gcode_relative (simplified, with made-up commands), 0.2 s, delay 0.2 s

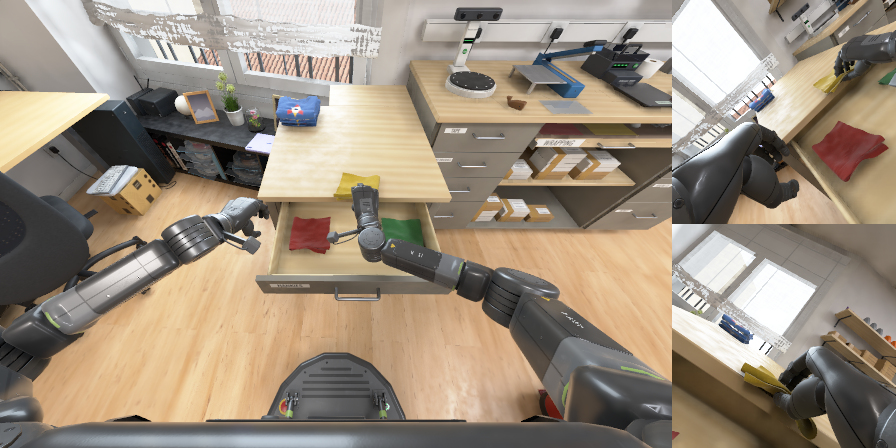R 631 -63 798, 77 5 -63, 63 5 78, 0, tips 15 38 124, 21 54 125, 4 52 126, -13 48 122, -27 49 108. L 485 208 836, 30 -8 -95, -92 24 -31, 36, tips 15 -21 124, 21 -72 126, 4 -72 125, -13 -72 122, -28 -75 109. Base. Head 0 49. Camera 105 1 1338, 60 0 -80, 0 -100 0

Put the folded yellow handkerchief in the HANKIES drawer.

T1 G91 G1 X-4.8 Y-0.3 Z-0.3 A-0.1 B1.0 C0.2 S0.1
T2 G91 G1 X0.0 Y0.0 Z0.0 A0.0 B0.0 C0.0 S35.4
